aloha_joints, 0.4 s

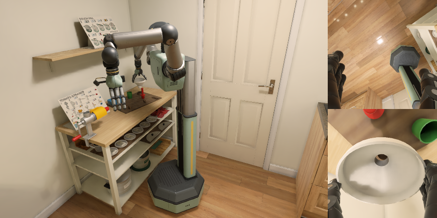R joints 18 123 -87 91 -23 16 85, 90 -821 202, -3 -26 -96, 99 -10 0, 126, tips 0 -81 142, 23 74 146, 0 77 145, -23 74 146. L joints -20 142 17 88 -78 48 -159, 496 459 489, 0 0 -100, 0 -100 0, 126, tips 0 76 145, 23 -74 147, 0 -74 147, -23 -74 147. Torso joints 846. Base. Camera 588 1453 886, -30 -86 -42, -94 35 -5
[-0.354, 2.470, 0.296, 1.539, -1.365, 0.832, -2.776, 1.00, 0.000, 0.076, 0.145, 0.023, -0.074, 0.147, 0.000, -0.074, 0.147, -0.023, -0.074, 0.147, 0.316, 2.155, -1.521, 1.587, -0.398, 0.272, 1.486, 1.00, 0.000, -0.081, 0.142, 0.023, 0.074, 0.146, 0.000, 0.077, 0.145, -0.023, 0.074, 0.146, 0.846, 0.000, 0.000, 0.000]

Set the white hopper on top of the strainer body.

[-0.355, 2.469, 0.297, 1.540, -1.364, 0.832, -2.775, 1.00, 0.000, 0.076, 0.145, 0.023, -0.074, 0.147, 0.000, -0.074, 0.147, -0.023, -0.074, 0.147, 0.335, 2.338, -1.362, 1.808, -0.680, 0.291, 1.974, 1.00, 0.000, -0.061, 0.149, 0.023, 0.066, 0.149, 0.000, 0.065, 0.149, -0.023, 0.066, 0.149, 0.846, 0.000, 0.000, 0.000]
